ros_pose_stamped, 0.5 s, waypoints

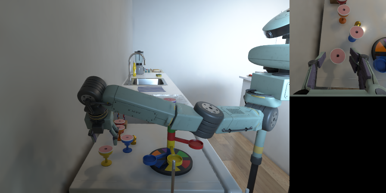R 879 99 964, 0 -50 -87, -100 0 0, 70. Base. Camera 732 730 1292, -1 -97 -25, -100 1 0
pose: {position: {x: 0.8787, y: 0.0993, z: 0.9641}, orientation: {x: 0.684, y: -0.682, z: 0.185, w: 0.182}}
gripper: {position: 0.0695}
base: {forward: 0.0000, left: 0.0000, turn_left: 0.000}

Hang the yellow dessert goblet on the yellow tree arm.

pose: {position: {x: 0.8787, y: 0.0974, z: 0.9173}, orientation: {x: 0.684, y: -0.682, z: 0.185, w: 0.182}}
base: {forward: 0.0000, left: 0.0001, turn_left: 0.000}
